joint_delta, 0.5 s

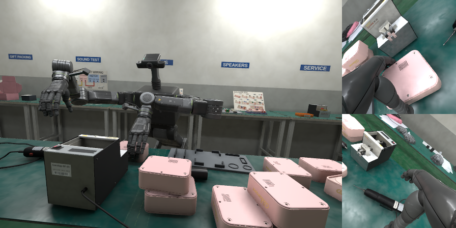R joints 109 37 -61 77 82 -78 13, 678 -167 175, 1 15 -99, 89 46 8, 96, tips 15 -23 117, 21 114 119, 4 115 119, -12 116 116, -28 113 96. L joints 109 35 -86 108 56 -89 82, 591 116 30, 0 0 -100, -99 -16 0, 96, tips 15 14 121, 21 -111 121, 4 -111 122, -12 -109 120, -29 -107 101. Torso joints 100. Base. Camera 1165 436 303, -94 -29 -17, -30 95 5

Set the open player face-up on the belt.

R469543567563580519569500t500506502i500499501m500499500r500501500l500500500 L500500498500499501501494t500485504i500510504m500512503r500509502l501507505 B500500500
